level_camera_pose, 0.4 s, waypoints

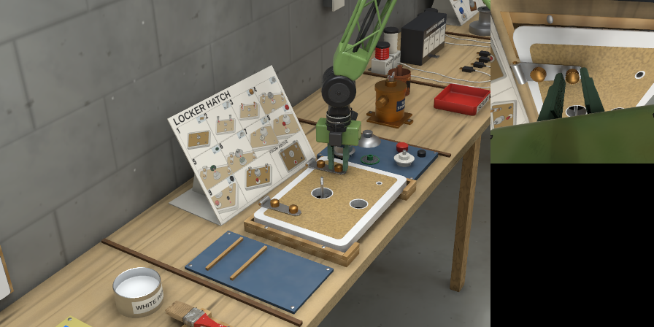R 191 928 1612, 0 100 -1, 95 0 -32, 27. Base. Camera 979, -3 48 87, 100 7 0
R548732653500600499595500468027 B500500500

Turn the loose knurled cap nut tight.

R548732653500600500596500528017
